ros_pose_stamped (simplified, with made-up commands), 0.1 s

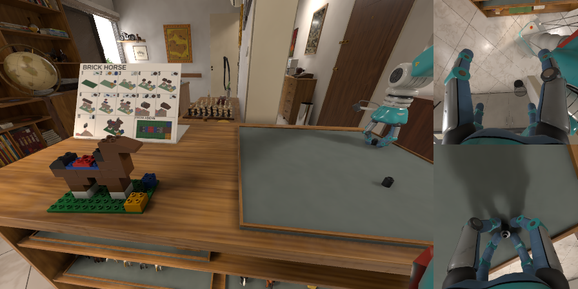R 228 -795 850, 1 0 -100, -59 -81 -1, 26, tips 0 -20 123, 20 0 123, 0 20 123, -19 0 123. L 305 327 1307, 0 0 -100, 0 -100 0, 126, tips 0 73 123, 73 0 123, 0 -73 123, -73 0 123. Base. Head -35 28. Camera 150 -52 1094, 72 -51 -46, -58 -82 0
right_pose: {position: {x: 0.2284, y: -0.7945, z: 0.8501}, orientation: {x: -0.951, y: 0.309, z: -0.007, w: 0.001}}
right_gripper: {position: 0.0264}
right_thumb: {thumb_x: 0.0000, thumb_y: -0.0201, thumb_z: 0.1229}
right_index: {index_x: 0.0197, index_y: 0.0000, index_z: 0.1229}
right_middle: {middle_x: 0.0000, middle_y: 0.0197, middle_z: 0.1228}
right_ring: {ring_x: -0.0192, ring_y: 0.0000, ring_z: 0.1227}
left_pose: {position: {x: 0.3050, y: 0.3269, z: 1.3074}, orientation: {x: 1.000, y: 0.000, z: -0.002, w: 0.002}}
left_gripper: {position: 0.1261}
left_thumb: {thumb_x: 0.0000, thumb_y: 0.0727, thumb_z: 0.1231}
left_index: {index_x: 0.0728, index_y: 0.0000, index_z: 0.1231}
left_middle: {middle_x: 0.0000, middle_y: -0.0728, middle_z: 0.1231}
left_ring: {ring_x: -0.0728, ring_y: 0.0000, ring_z: 0.1231}
base: {forward: 0.0000, left: 0.0000, turn_left: 0.000}
head: {pan: -0.615, tilt: 0.480}

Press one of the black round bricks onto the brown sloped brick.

right_pose: {position: {x: 0.2280, y: -0.7940, z: 0.8539}, orientation: {x: -0.951, y: 0.308, z: -0.007, w: 0.002}}
right_gripper: {position: 0.0188}
right_thumb: {thumb_x: 0.0000, thumb_y: -0.0161, thumb_z: 0.1229}
right_index: {index_x: 0.0157, index_y: 0.0000, index_z: 0.1229}
right_middle: {middle_x: 0.0000, middle_y: 0.0159, middle_z: 0.1226}
right_ring: {ring_x: -0.0152, ring_y: 0.0000, ring_z: 0.1226}
left_pose: {position: {x: 0.3054, y: 0.3260, z: 1.3076}, orientation: {x: 1.000, y: 0.000, z: -0.003, w: 0.002}}
base: {forward: 0.0001, left: 0.0000, turn_left: 0.000}
head: {pan: -0.614, tilt: 0.481}
